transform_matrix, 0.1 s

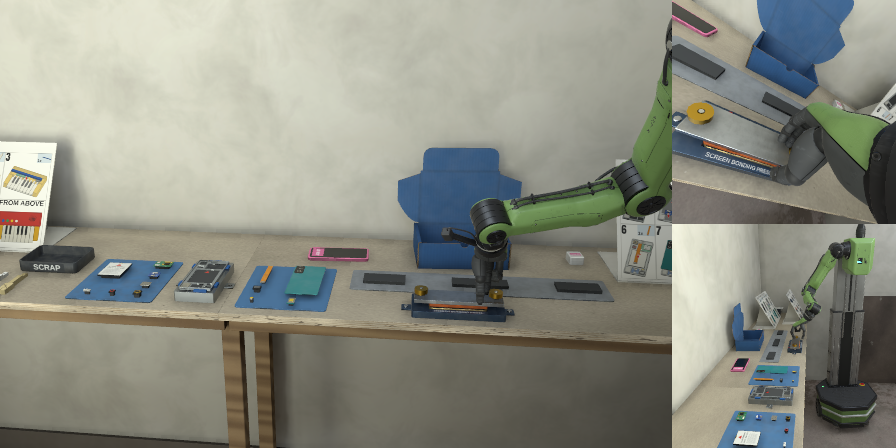R 302 -461 54, 1 2 -100, -36 -93 -2, 40, tips 15 20 124, 24 74 126, 7 74 126, -10 41 66. Base. Camera 680 829 675, -5 -94 -34, -100 5 0
matrix: 0.931 -0.365 0.008 0.302 -0.365 -0.931 0.020 -0.461 0.000 -0.021 -1.000 0.054; gripper: 0.040; thumb: 0.015 0.020 0.124; index: 0.024 0.074 0.126; middle: 0.007 0.074 0.126; ring: -0.010 0.041 0.066
base: 0.000 0.000 0.000

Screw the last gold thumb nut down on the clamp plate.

matrix: 0.934 -0.357 0.001 0.285 -0.357 -0.934 -0.006 -0.475 0.003 0.005 -1.000 0.052; gripper: 0.044; thumb: 0.015 0.019 0.124; index: 0.024 0.074 0.125; middle: 0.008 0.081 0.127; ring: -0.010 0.041 0.065
